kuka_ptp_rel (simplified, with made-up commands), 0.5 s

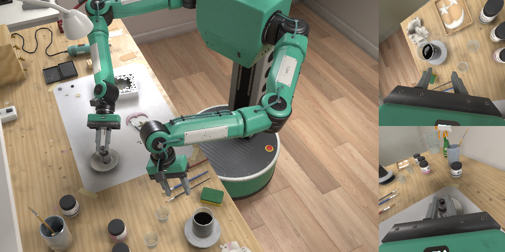R joints 89 30 -108 85 -142 16 -122, 786 -43 890, 67 57 -48, 65 -76 0, 19. L joints 88 25 -77 56 62 -109 -123, 772 315 972, -1 36 -93, 53 -79 -31, 50. Torso joints 568. Camera 1183 724 1915, -50 -44 -75, -67 75 0

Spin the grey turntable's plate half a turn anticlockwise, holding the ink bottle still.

R: PTP_REL {A1 -0.43, A2 -0.09, A3 0.17, A4 -0.27, A5 -0.30, A6 -0.10, A7 0.02}
R: GRIP(17.2)
L: PTP_REL {A1 0.30, A2 -0.31, A3 0.09, A4 -0.46, A5 -0.03, A6 -0.25, A7 -0.25}
